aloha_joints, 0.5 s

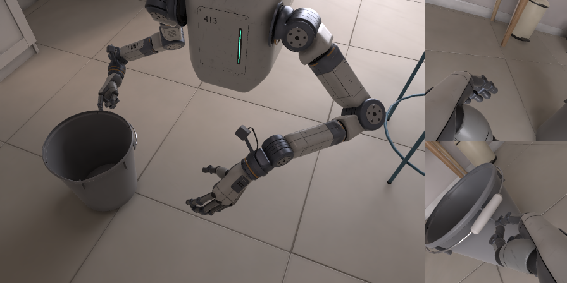R joints -36 12 63 66 110 -87 -28, 137 -383 213, 49 82 -31, 81 -56 -19, 0, tips 33 78 95, 29 110 121, 5 40 64, -10 38 58, -22 37 54. L joints 8 51 -32 122 53 -37 65, 394 56 334, -5 -81 -58, -99 -3 13, 83, tips 15 3 124, 21 -96 125, 4 -96 125, -12 -97 122, -28 -97 106. Torso joints 18. Camera 796 273 1079, -58 -25 -78, -39 92 -1
[0.131, 0.891, -0.555, 2.122, 0.925, -0.654, 1.135, 0.87, 0.015, 0.003, 0.124, 0.021, -0.096, 0.125, 0.004, -0.096, 0.125, -0.012, -0.097, 0.122, -0.028, -0.097, 0.106, -0.628, 0.212, 1.102, 1.152, 1.918, -1.521, -0.491, 0.00, 0.033, 0.078, 0.095, 0.029, 0.110, 0.121, 0.005, 0.040, 0.064, -0.010, 0.038, 0.058, -0.022, 0.037, 0.054, 0.018]

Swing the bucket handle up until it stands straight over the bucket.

[0.131, 0.891, -0.555, 2.122, 0.925, -0.654, 1.135, 0.87, 0.015, 0.002, 0.124, 0.021, -0.096, 0.125, 0.004, -0.096, 0.125, -0.012, -0.097, 0.122, -0.028, -0.097, 0.106, -0.660, 0.176, 1.112, 1.298, 1.922, -1.494, -0.394, 0.00, 0.033, 0.078, 0.095, 0.029, 0.110, 0.121, 0.005, 0.040, 0.064, -0.010, 0.037, 0.059, -0.021, 0.037, 0.054, 0.018]
